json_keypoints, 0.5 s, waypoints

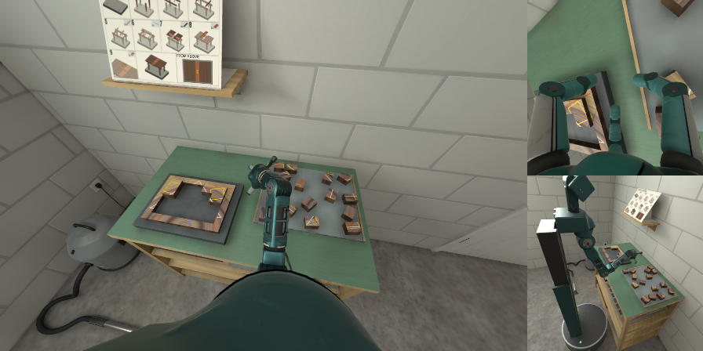R 580 148 117, 39 32 -86, -64 -57 -50, 61, tips 0 -39 152, 34 19 153, -34 20 152. Base. Camera 107 15 731, 64 13 -76, 20 -98 0
{"arm": {"points": [532.9, 110.3, 220.5, 606.1, 171.9, 137.5, 553.6, 125.1, 96.4], "thumb": [0.0, -39.0, 152.3], "index": [33.7, 19.5, 152.7], "middle": [-33.8, 19.5, 152.4]}, "base": [0.0, 0.0, 0.000]}

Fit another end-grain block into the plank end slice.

{"arm": {"points": [504.2, 46.1, 190.5, 594.6, 88.2, 112.2, 532.6, 58.8, 67.6], "thumb": [0.0, -38.6, 152.4], "index": [33.8, 19.3, 152.4], "middle": [-34.0, 20.0, 152.6]}}
